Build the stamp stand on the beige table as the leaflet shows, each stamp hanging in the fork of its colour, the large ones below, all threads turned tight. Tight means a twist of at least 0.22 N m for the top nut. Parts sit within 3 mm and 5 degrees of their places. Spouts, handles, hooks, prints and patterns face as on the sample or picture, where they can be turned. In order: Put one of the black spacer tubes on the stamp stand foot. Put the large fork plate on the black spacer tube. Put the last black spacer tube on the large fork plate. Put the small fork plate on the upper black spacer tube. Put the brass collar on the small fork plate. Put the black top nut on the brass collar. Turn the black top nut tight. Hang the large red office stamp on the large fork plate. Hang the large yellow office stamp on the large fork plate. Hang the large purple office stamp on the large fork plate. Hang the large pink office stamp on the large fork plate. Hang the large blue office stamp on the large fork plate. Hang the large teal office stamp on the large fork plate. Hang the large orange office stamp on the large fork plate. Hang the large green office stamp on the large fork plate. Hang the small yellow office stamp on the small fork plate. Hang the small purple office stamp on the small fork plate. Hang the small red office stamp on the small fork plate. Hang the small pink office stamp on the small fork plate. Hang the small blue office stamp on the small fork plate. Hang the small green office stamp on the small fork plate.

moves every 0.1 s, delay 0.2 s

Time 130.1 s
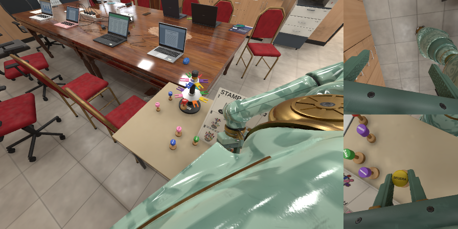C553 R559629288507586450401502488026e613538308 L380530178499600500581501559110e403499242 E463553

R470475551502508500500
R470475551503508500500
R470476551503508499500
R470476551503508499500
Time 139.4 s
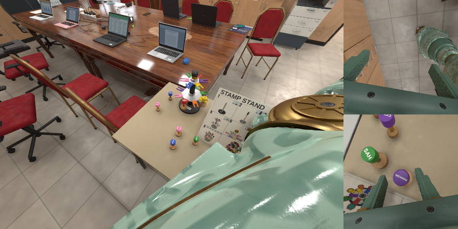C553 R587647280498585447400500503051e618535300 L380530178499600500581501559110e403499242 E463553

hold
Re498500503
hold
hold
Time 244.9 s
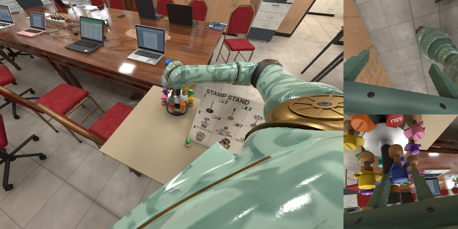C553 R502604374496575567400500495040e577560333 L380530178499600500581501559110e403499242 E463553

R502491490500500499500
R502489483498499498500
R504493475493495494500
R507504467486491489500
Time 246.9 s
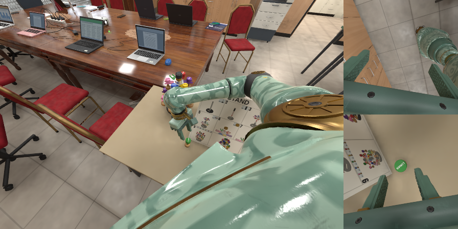C553 R517635318527594479438500421050e574568331 L380530178499600500581501559110e403499242 E463553

R508524493
R509527493
R507521494
R504512497
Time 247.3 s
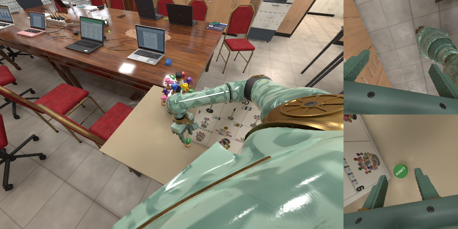C553 R519642316527594479438500421050e575571329 L380530178499600500581501559110e403499242 E463553

hold
hold
hold
R500500500500500500466
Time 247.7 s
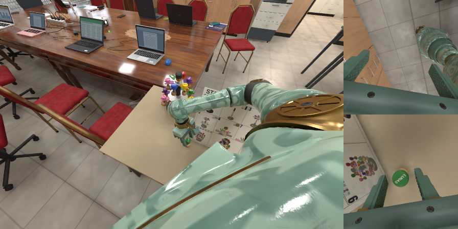C553 R521647315527594479438500422050e576574327 L380530178499600500581501559110e403499242 E463553

hold
hold
hold
hold
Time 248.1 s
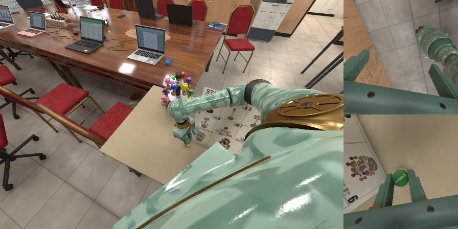C553 R521647315527594479438500422026e576574327 L380530178499600500581501559110e403499242 E463553

hold
R501496499
R500490499
R498479501500499500500
R495470504500497500500
R486468513500492500500
R475472522500487499500
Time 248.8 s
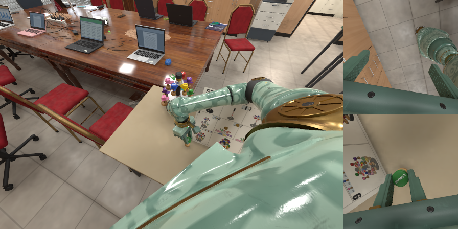C553 R520643315527594479438500421026e576572328 L380530178499600500581501559110e403499242 E463553

R465477530500481499500
R460480536500478500500
R461480539500476500500
R465478541501475500500e462494507
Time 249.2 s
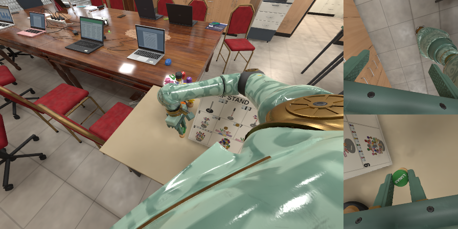C553 R511631323531594484454500411026e566567334 L380530178499600500581501559110e403499242 E463553

R471475545501474500500e468493505
R476472548501473500500
R478470549500472501500e476484505
R479471549500472501500e476482505
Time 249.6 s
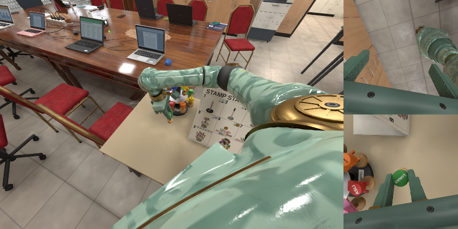C553 R496621341534594496489500401026e550564337 L380530178499600500581501559110e403499242 E463553

R478471550501471500500e475484503
R478471549502472500500e475492499
R477470550501472501500
R479471549501472501500
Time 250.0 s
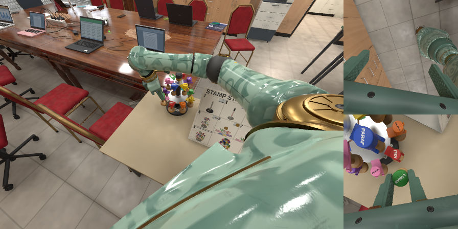C553 R486609362533594509529499404026e539557339 L380530178499600500581501559110e403499242 E463553

R486476547502475500500
R495482545502478500500
R513494541501485500500
R531505536502492500500
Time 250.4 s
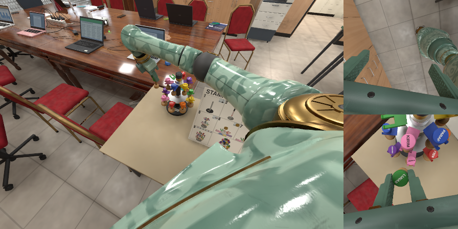C553 R478597382526594521564499423026e527555337 L380530178499600500581501559110e403499242 E463553

R542513533
R543515529
R533512521
R522507513
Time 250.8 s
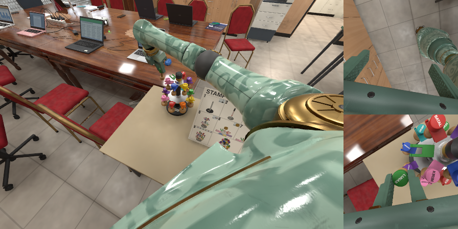C553 R488598398523594525574500433026e531555338 L380530178499600500581501559110e403499242 E463553

R511503506500500500500
hold
hold
hold
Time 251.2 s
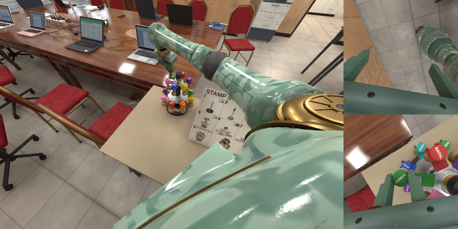C553 R498602404523594525574500433026e537556339 L380530178499600500581501559110e403499242 E463553

R499500496
R498500491
R501500489
R505500488
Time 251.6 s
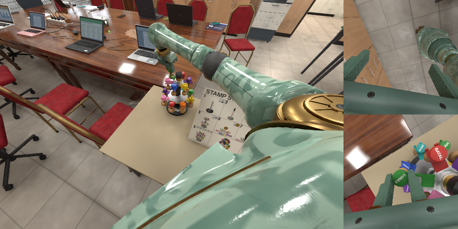C553 R498602404523594525574500433026e537556339 L380530178499600500581501559110e403499242 E463553

R508501488
R508501489
R506502492
R503502494
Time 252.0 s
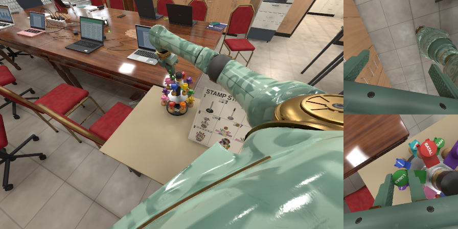C553 R499602399523594526574500433026e543558339 L380530178500600500581501559110e403499242 E463553

R502503497
R501505499
hold
hold
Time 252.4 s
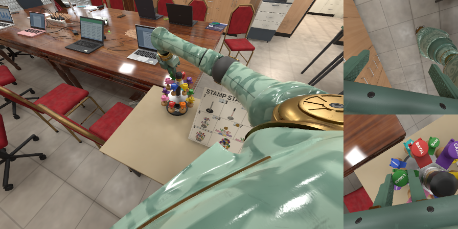C553 R501603397523594525574500433026e546560339 L380530178499600500581501559110e403499242 E463553

hold
R500499499500500500514
hold
hold
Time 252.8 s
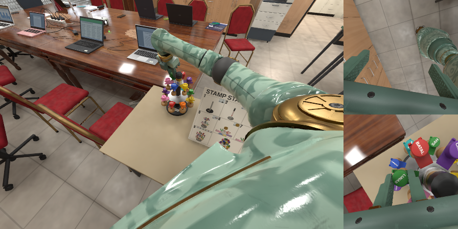C553 R501604397523594525574500433026e546560339 L380530178499600500581501559110e403499242 E463553

hold
R500497499
R499493498
R495487496
R489481493
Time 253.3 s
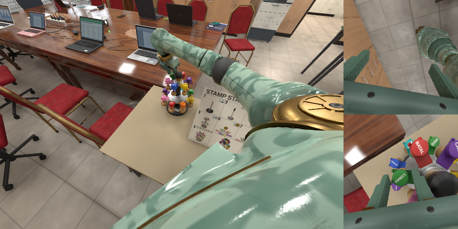C553 R501604396523594525574500433040e546560339 L380530178499600500581501559110e403499242 E463553

R477479489500500500522
R463482486
R450486484500500500528
R443488482
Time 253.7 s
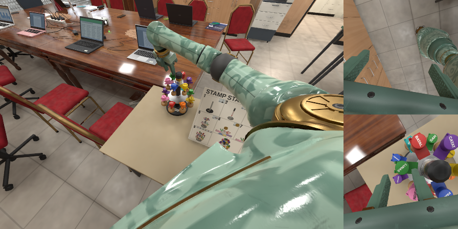C553 R496597394523594525574500433052e542557340 L380530178499600500581501559110e403499242 E463553

R442488482
R442489482
R450491484
R463493488
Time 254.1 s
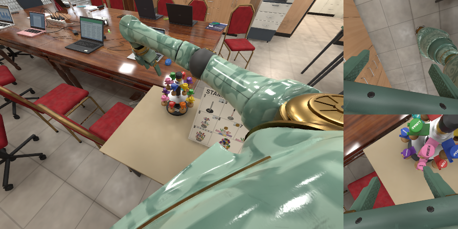C553 R473592387523594525574500433080e522552336 L380530178499600500581501559110e403499242 E463553

R478495493
hold
R499499500
hold
